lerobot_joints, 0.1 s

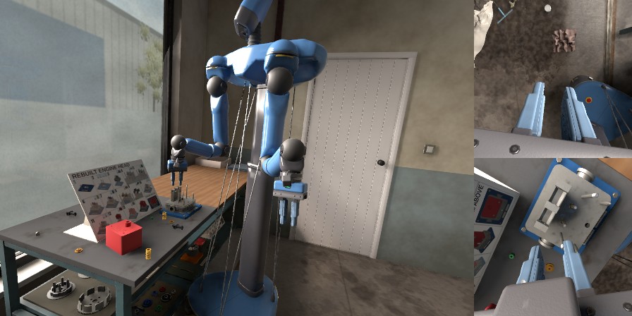R joints -8 -17 122 -9 -110 116, 308 -216 172, -6 -16 -99, -94 35 0, 28. L joints 51 -8 125 -1 -107 144, 284 471 227, 11 14 -98, 26 -96 -11, 24. Torso joints 836. Base. Camera 868 830 527, -68 -72 -17, -73 67 8
{"right_j1.pos": -8.0, "right_j2.pos": -16.8, "right_j3.pos": 122.4, "right_j4.pos": -8.9, "right_j5.pos": -110.3, "right_j6.pos": 115.8, "right_grip.pos": 29, "left_j1.pos": 50.7, "left_j2.pos": -7.7, "left_j3.pos": 124.6, "left_j4.pos": -0.6, "left_j5.pos": -106.7, "left_j6.pos": 144.0, "left_grip.pos": 26, "t1.pos": 835.8, "forward.pos": 0.0, "left.pos": 0.0, "turn_left.pos": 0.0}

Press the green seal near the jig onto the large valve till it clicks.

{"right_j1.pos": -5.8, "right_j2.pos": -9.4, "right_j3.pos": 116.1, "right_j4.pos": -7.2, "right_j5.pos": -110.3, "right_j6.pos": 106.7, "right_grip.pos": 29, "left_j1.pos": 50.7, "left_j2.pos": -7.7, "left_j3.pos": 124.6, "left_j4.pos": -0.6, "left_j5.pos": -106.7, "left_j6.pos": 144.0, "left_grip.pos": 26, "t1.pos": 835.8, "forward.pos": -0.1, "left.pos": 0.0, "turn_left.pos": 0.0}
